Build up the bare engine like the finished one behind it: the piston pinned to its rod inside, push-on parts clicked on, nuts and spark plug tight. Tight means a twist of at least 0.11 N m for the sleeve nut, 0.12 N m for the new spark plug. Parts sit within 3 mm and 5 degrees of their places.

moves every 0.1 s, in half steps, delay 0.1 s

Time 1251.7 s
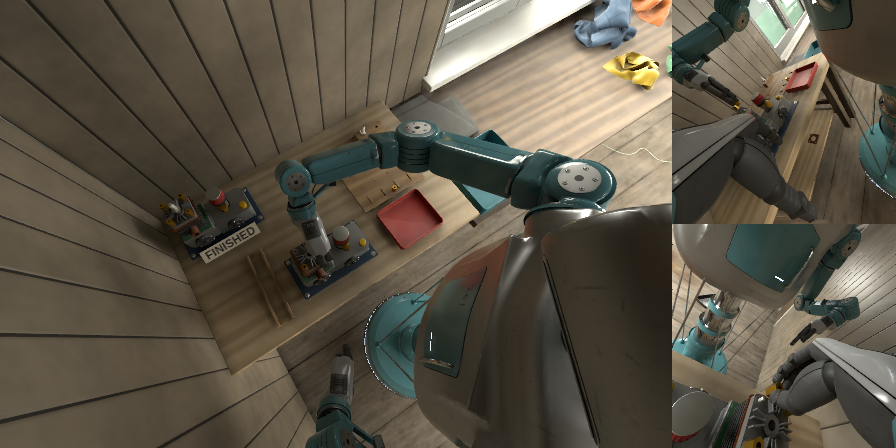C570 R482692301503600492531491405006t515537624i524560625m507556625e535650351 L495706232500600500496500400064t515507624i515400625m507456575e537693168

hold
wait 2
R499504502497500500500
R499506502
R499508502
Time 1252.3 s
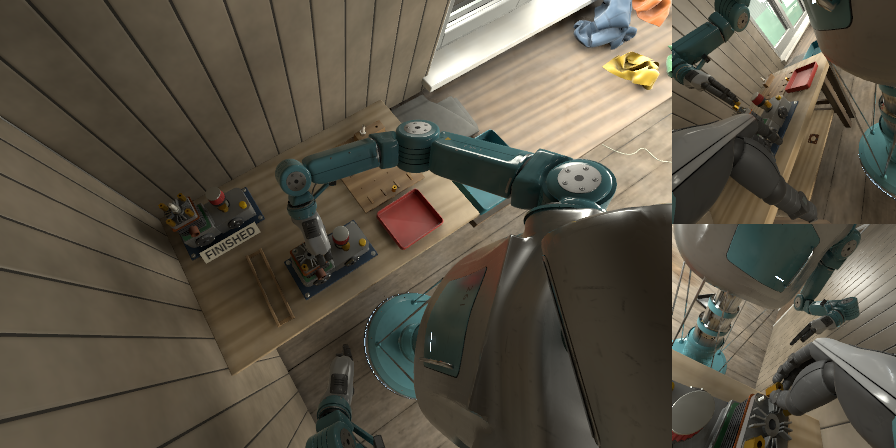C570 R481692302502600491531491405006t515537624i524560625m507556625e535650351 L495706233500600500496500400064t515507624i515400625m507456575e537693168

R499510502499500502500m499493496
R499512502
R499510502499500502500
R498510499
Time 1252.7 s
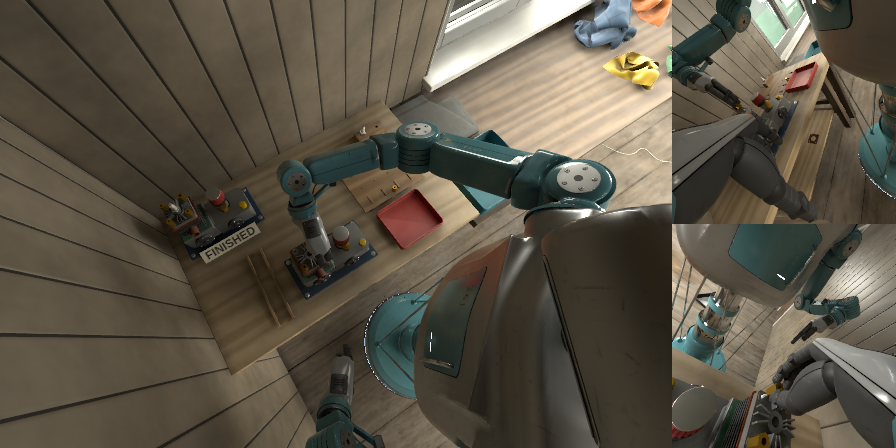C570 R481694302502599490531490405006t515536624i524560625m506555624e536651351 L495706233500600500496500400064t515507624i515400625m507456575e537693168

R500512500t501511497i499494498m500495498
R500512500t501509497i499495498m500496498
R500510500
R500510500
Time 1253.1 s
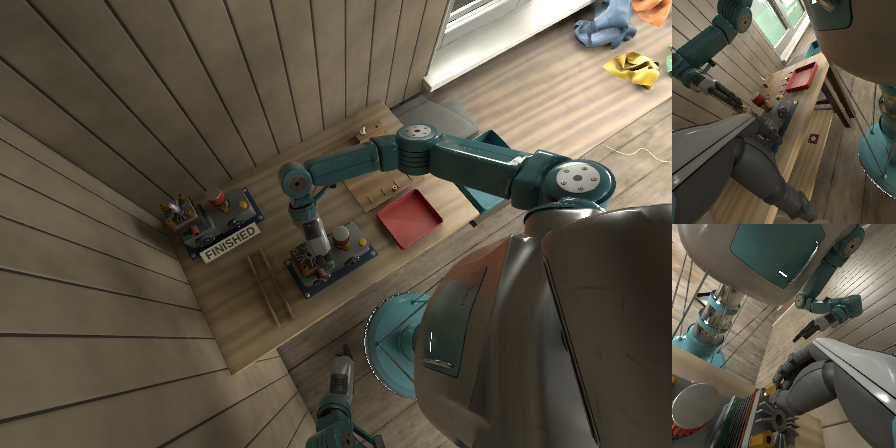C570 R481697302501599490531490405006t516536624i524560625m506555625e536652350 L495706233500600500496500400064t515507624i515400625m507456575e537693168

R500510500
R500508500
hold
Rt500510497i499493498
Rt500511497m499495498
Rt500513496i498492497m499494498
hold
R500500500
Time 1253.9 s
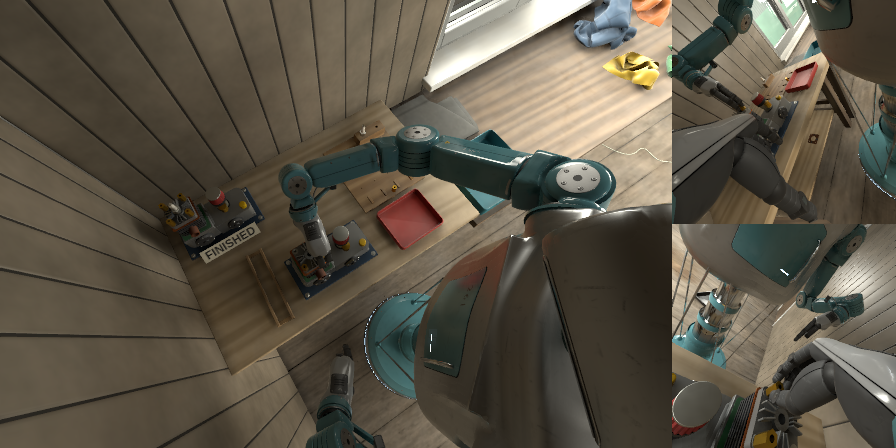C570 R481698302501599490531490405006t516537624i524560625m506555624e536653350 L495706233500600500496500400064t515507624i515400625m507456575e537693168

Ri499491497
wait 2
Rt500511497i499493498m500495498
Rt500504499i499497499m500498499
Rt500499500i499500500m500501500
Ri500501500
Rt500498500i500502500m500502500
Rt500498500i500502500m500502500
Rt500497500i500503500m500504500
Rm500503500
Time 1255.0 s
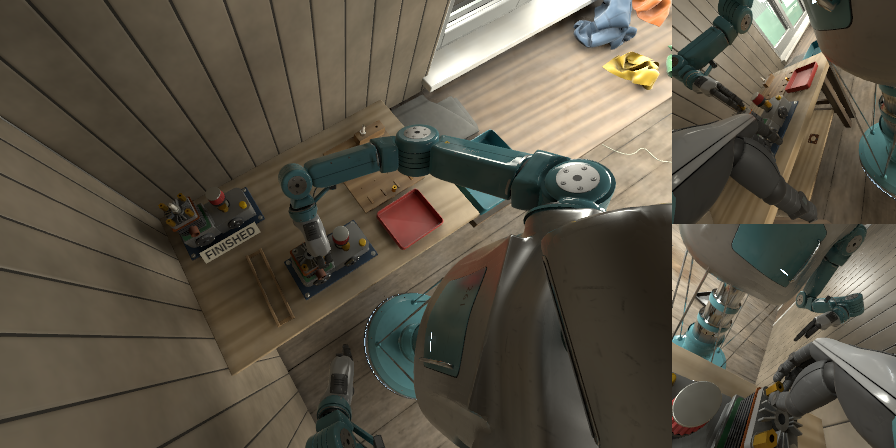C570 R481698302501599490531490405010t515534624i524562625m506557625e536653350 L495706233500600500496500400064t515507624i515400625m507456575e537693168

Ri500500499
Ri500498500
Rt500499500i500497500
R498500509507500501500i500498500
R498500516514500501500
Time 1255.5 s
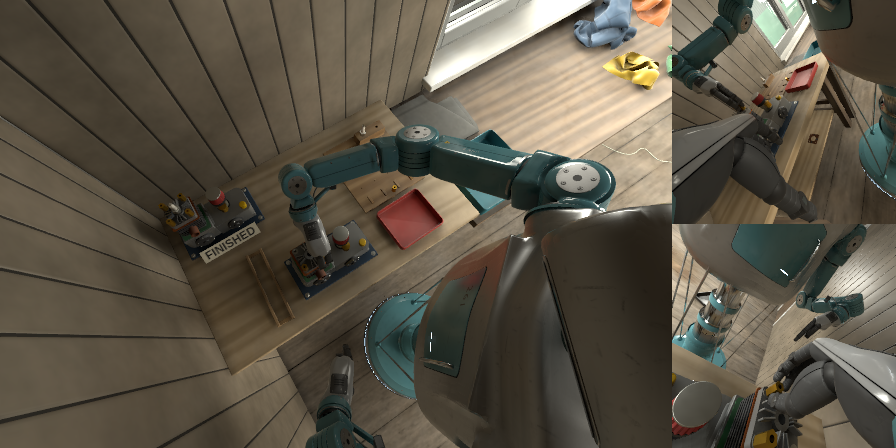C570 R481698302501599490531490405014t515532624i524562625m506560625e536653350 L495706233500600500496500400064t515507624i515400625m507456575e537693168

R485500506514500501500
R469502491i499496499m500498499
R472502478i499494499
R490500474i498492499m500499500
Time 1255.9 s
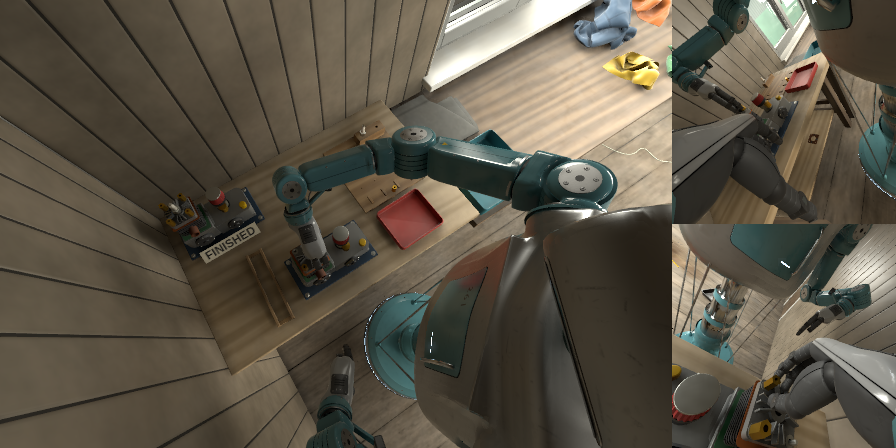C570 R478698302501600497531497405016t515532624i525566626m506560625e533651347 L495706232500600500496500400064t515507624i515400625m507456575e537693168

R518500481i499496499m500501500
R542500493t500499500i500501500m500503500
R549500509i501503500m500503500
R547500522
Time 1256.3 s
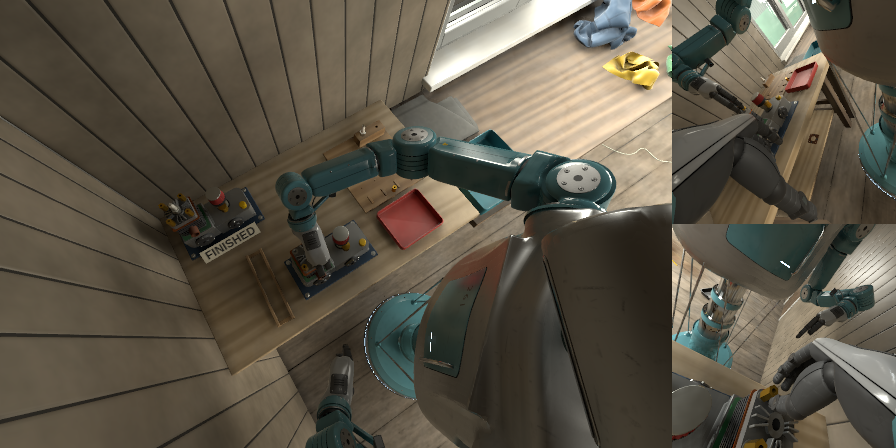C570 R482698299500600498531498405017t510529624i523561625m506561625e534652348 L495706233500600500496500400064t515507624i515400625m507456575e537693168

R533500526t507504500
R509500527t504504500
R479500519t501501500
R458500507m501501501
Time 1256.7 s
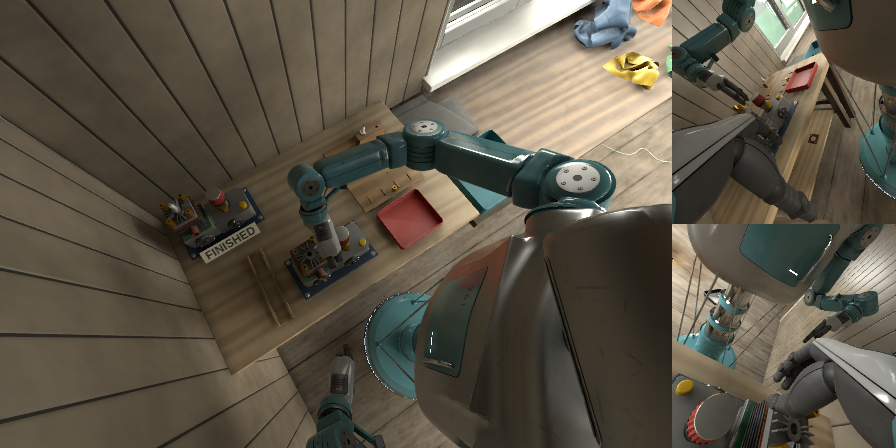C570 R486698304501600497531497405017t516531625i524563625m506563625e540653354 L495706233500600500496500400064t515507624i515400625m507456575e537693168

R451500491
R449502480m500495499
R467500474m499494498
R490500474i498496500m500498499
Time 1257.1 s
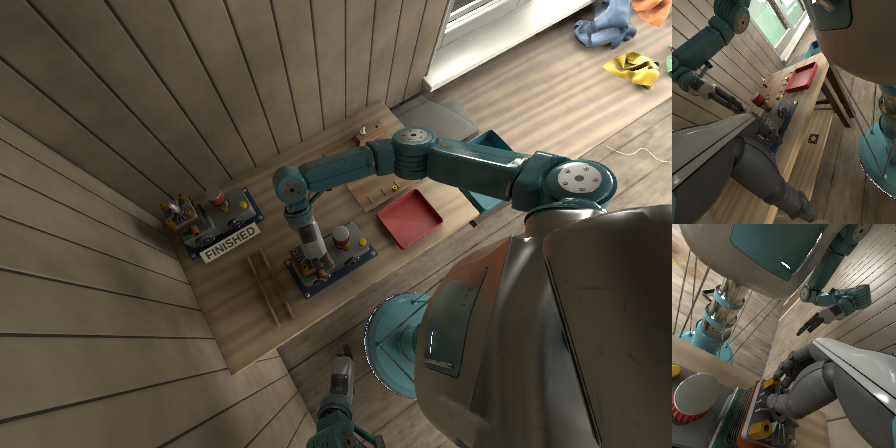C570 R479698303501600497531497405020t516531624i525567626m507565626e533651347 L495706232500600500496500400064t515507624i515400625m507456575e537693168

R519500482e510504513
R542500493m500501500e528508532
R549500509
R548502520t502501500
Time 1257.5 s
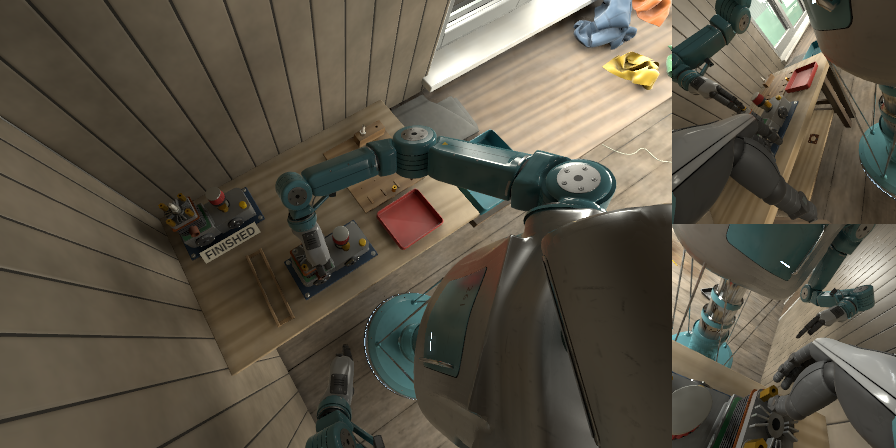C570 R482698299500600498531498405020t511528625i524563626m506563625e534652348 L495706233500600500496500400064t515507624i515400625m507456575e537693168

R533502526
R506500528t502503499
R477498520
R457500506
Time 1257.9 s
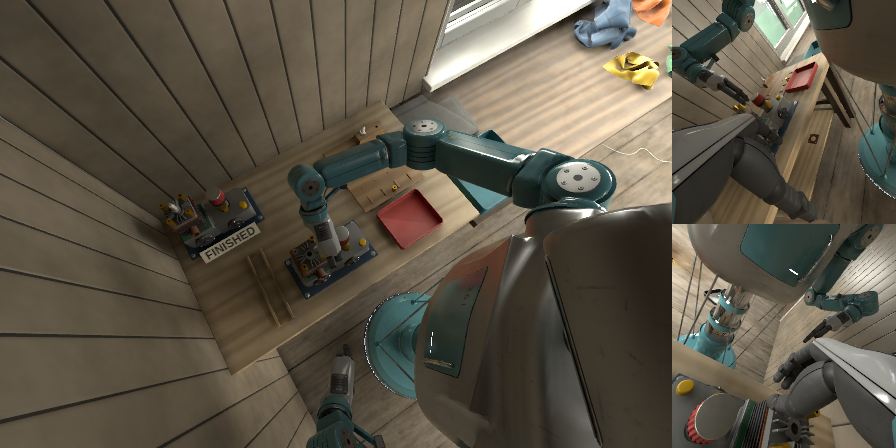C570 R486698305501600497531497405017t515531624i524563626m506563625e540653354 L495706233500600500496500400064t515507624i515400625m507456575e537692168

R452500490t500499500
R451500481m499495499
R469500475i500499499m500495498
R491500473i499495499m500499500
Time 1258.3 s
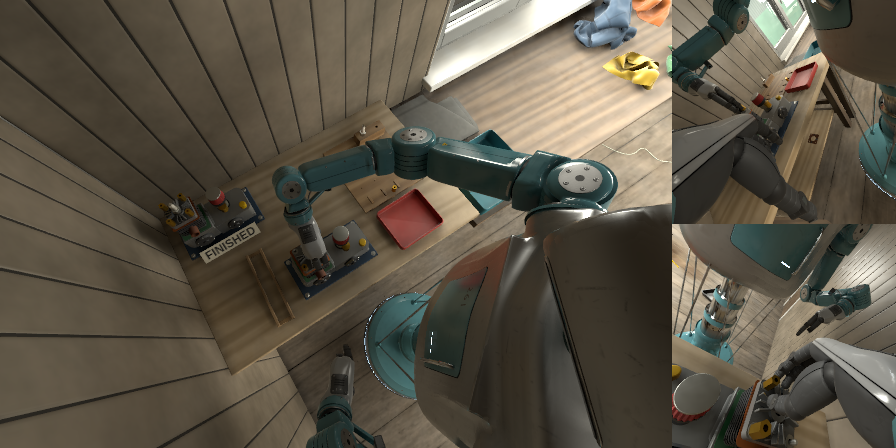C570 R477698302501600497531497405020t515530624i524566626m506564625e533651347 L495706232500600500496500400064t515507624i515400625m507456575e537692168

R521500481i500498499
R542500493
R548500510
R547502522t502502500i500501500e536506544
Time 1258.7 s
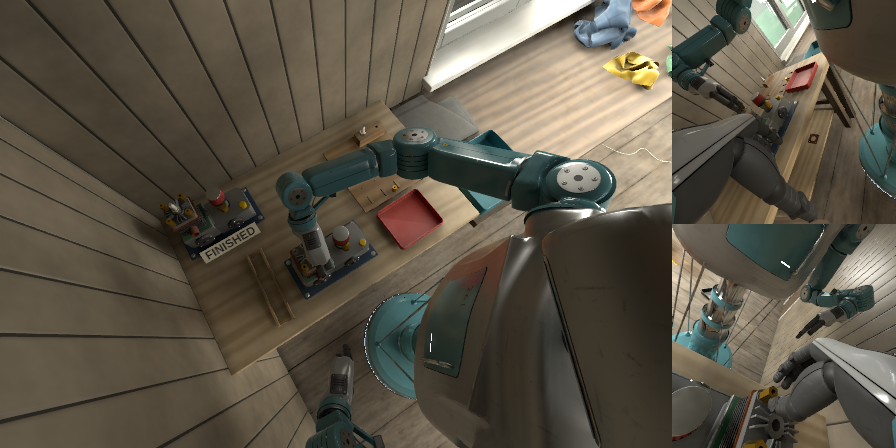C570 R482698299500600498531498405021t511527624i524562625m506564625e534652348 L495706233500600500496500400064t515507624i515400625m507456575e537692168

R532502528t505505500
R507500529
R478498518t501501500
R457500506
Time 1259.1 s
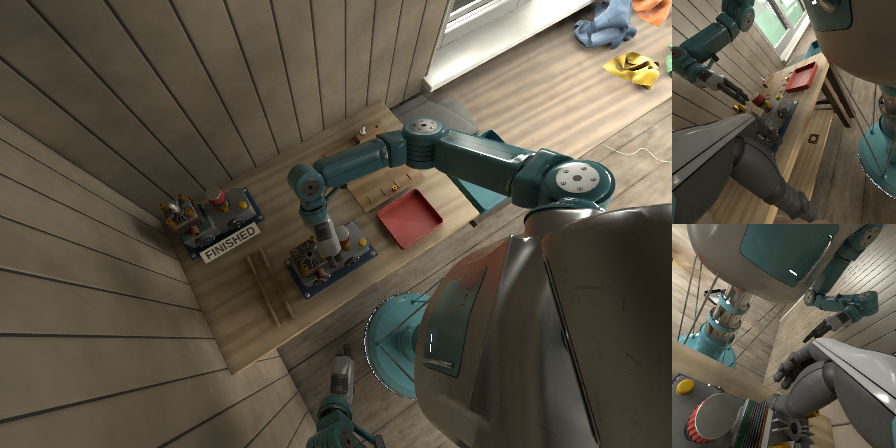C570 R486698305501600498531497405018t516530624i524563625m506564625e540653354 L495706233500600500496500400064t515507624i515400625m507456575e537693168

R452500490t499500500
R451500481m499495498
R467500474m500494498
R490500474i499495499m500499499
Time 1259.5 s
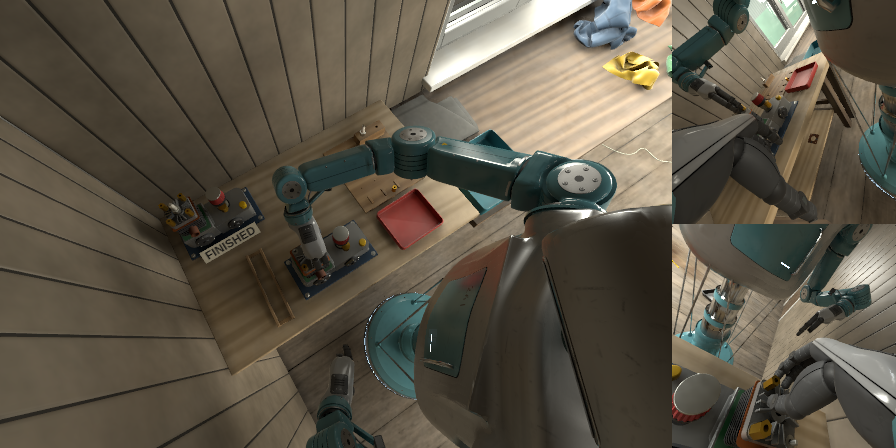C570 R477698302501600497531497405019t515530624i524566626m506564625e533651347 L495706232500600500496500400064t515507624i515400625m507456575e537693168

R521500481
R542500493i500499500m500501500
R549500509
R547502522m500500501
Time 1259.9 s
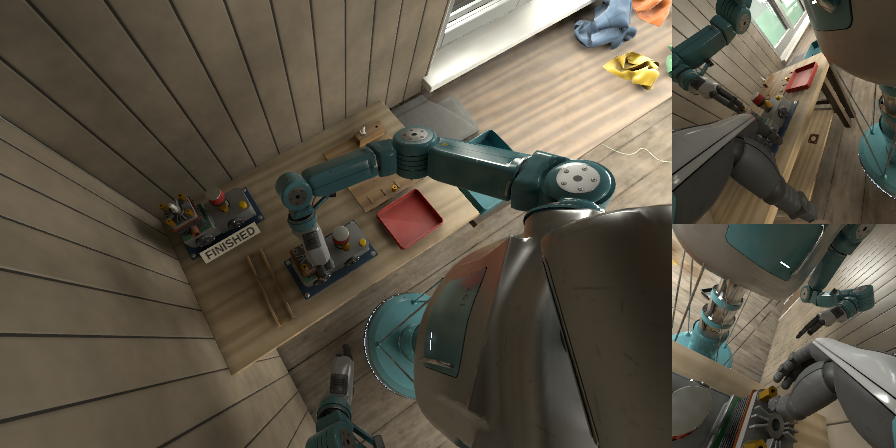C570 R482698299500600498531498405020t510528625i524563625m506563625e534652348 L495706233500600500496500400064t515507624i515400625m507456575e537693168

R532502528t507505499i500501500
R507500529
R479500519t501501500
R458500507
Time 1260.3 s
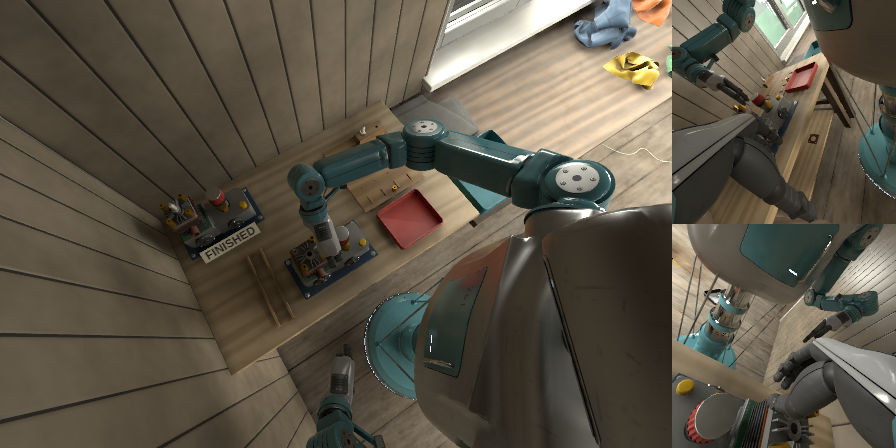C570 R486698305501600497531497405017t516531624i524563625m506563626e540654354 L495706233500600500496500400064t515507624i515400625m507456575e537693168

R452500490
R449500480m499495498
R467500474m499494498
R491500473i499495499m500499499e490494487
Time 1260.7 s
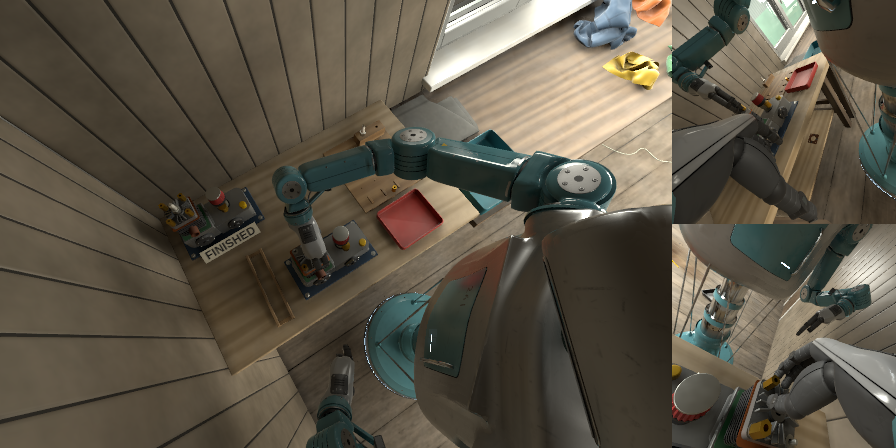C570 R477698302501600497531497405020t516530624i524567626m506564625e533651347 L495706232500600500496500400064t515507624i515400625m507456575e537693168

R521500481e510502513
R542500493i500499500
R549502509
R547500522
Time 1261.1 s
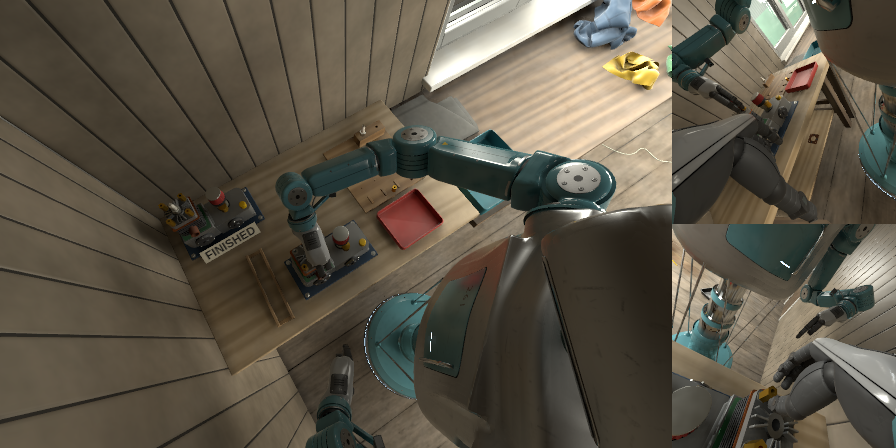C570 R482698299500600498531498405020t511528625i524563625m506563625e534652348 L495706233500600500496500400064t515507624i515400625m507456575e537693168

R532500528t506505499
R507500529
R479500519t500501500
R458500507
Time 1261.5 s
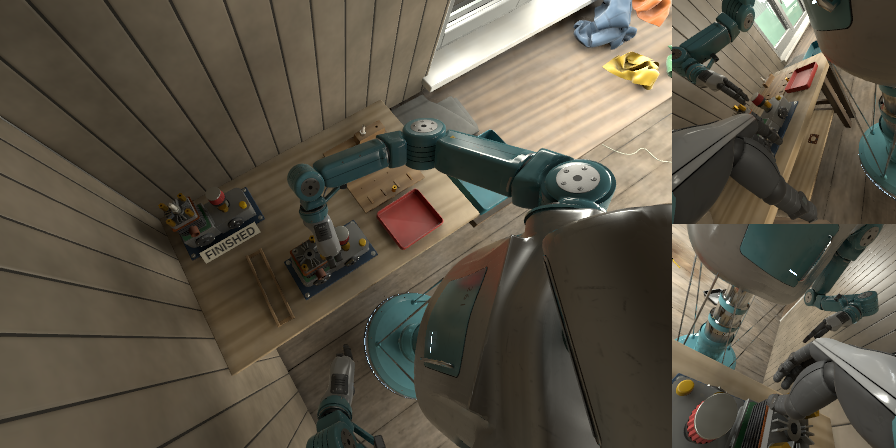C570 R486698305501600497531497405017t516531624i524563625m506563625e540653354 L495706233500600500496500400064t515507624i515400625m507456575e537693168

R452500490
R449500480m499495499
R467502474m499494499
R490502474m500498500
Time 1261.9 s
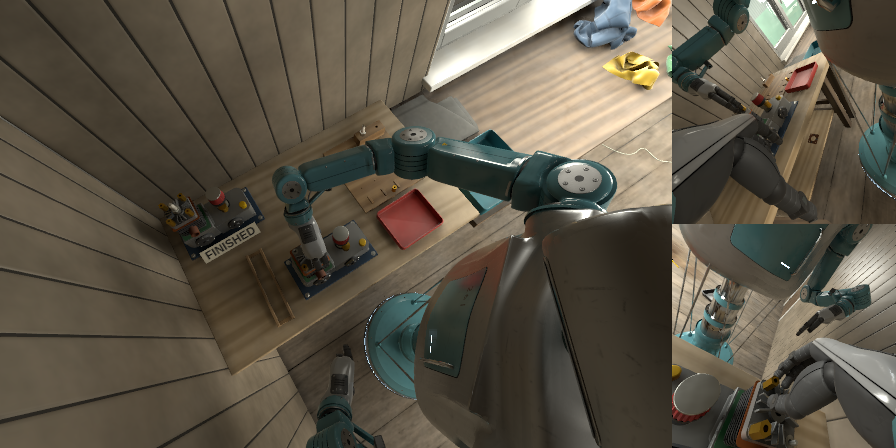C570 R477698302501600497531497405019t515530625i525566626m506564625e533651347 L495706232500600500496500400064t515507624i515400625m507456575e537693168

R521500481m501500500
R542498493m500501500
R549500509m500501500
R547500522e537504543
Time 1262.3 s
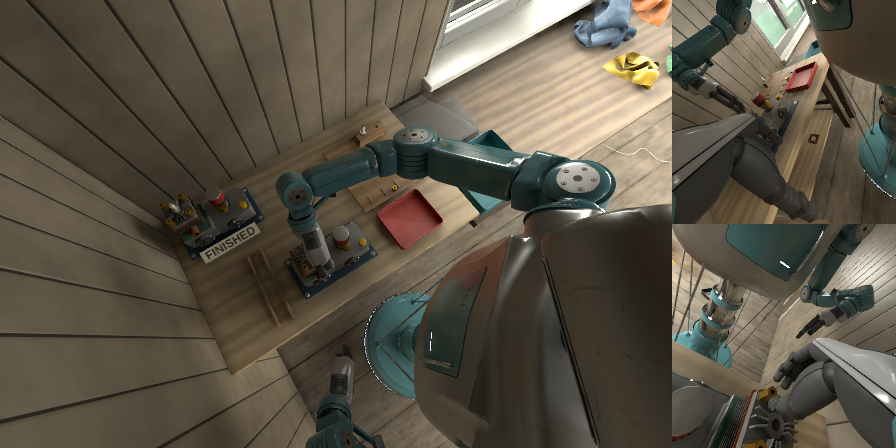C570 R482698299500600498531498405020t510528625i524563625m507563625e534652348 L495706232500600500496500400064t515507624i515400625m507456575e537693168

R535502517t506505499
R517500508t504504499
Rt501501500
hold
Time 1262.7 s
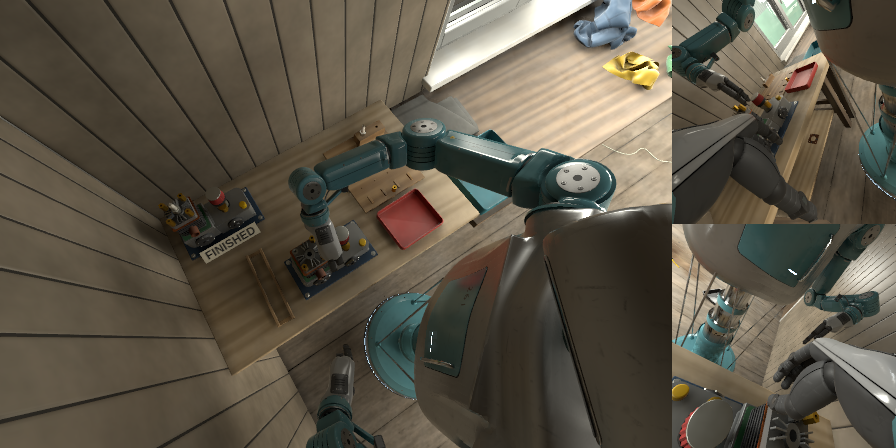C570 R488698302501600498531497405017t516531624i524563625m506563625e540653354 L495706233500600500496500400064t515507624i515400625m507456575e537693168

hold
R496500512
R488500521
R471500517
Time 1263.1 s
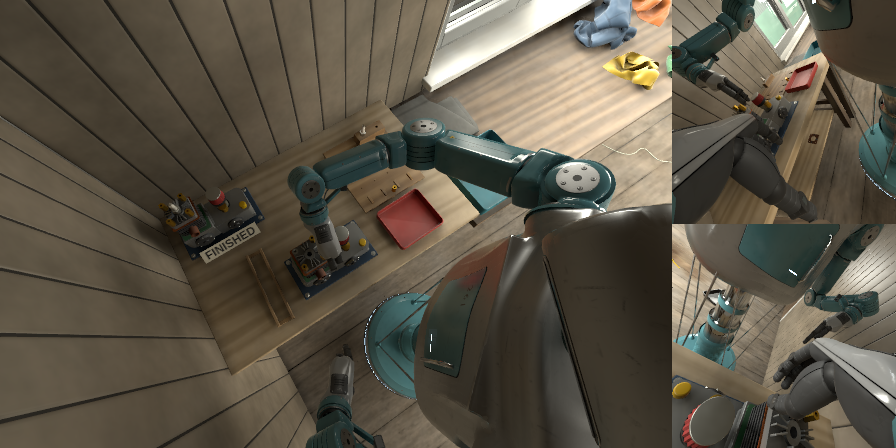C570 R487698303501600497531497405018t516531625i524563625m506563625e540653354 L495706232500600500496500400064t515507624i515400625m507456575e537693168

R456500503
R450500488
R453500478m499494498
R473500473m499495499
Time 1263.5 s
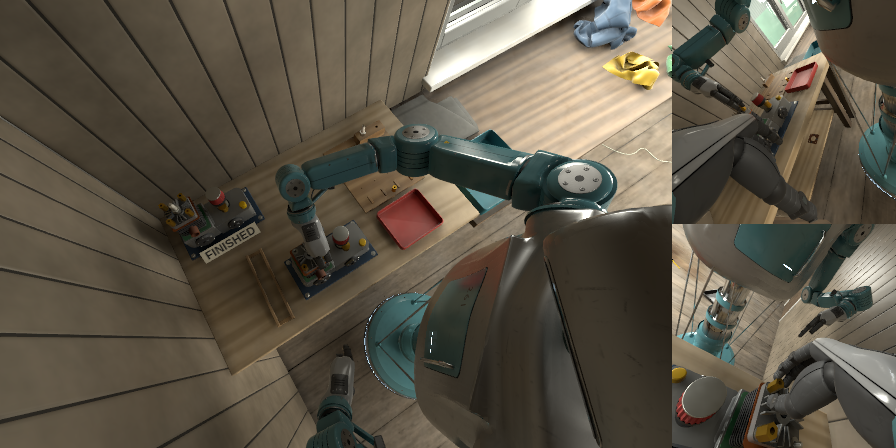C570 R479698303501600497531497405020t516531625i525567626m507565626e535651349 L495706232500600500496500400064t515507624i515400625m507456575e537693168

R497500475m500499500
R524500483
R544500497
R550500512
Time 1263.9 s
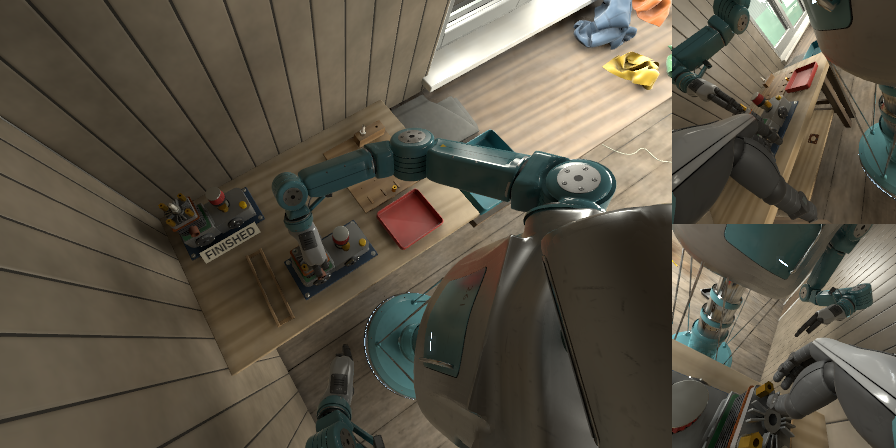C570 R480698299501600498531498405018t515530625i524563625m506563625e533651346 L495706232500600500496500400064t515507624i515400625m507456575e537693168

R545500523
R527502527t505505499
R502500527
R473500517
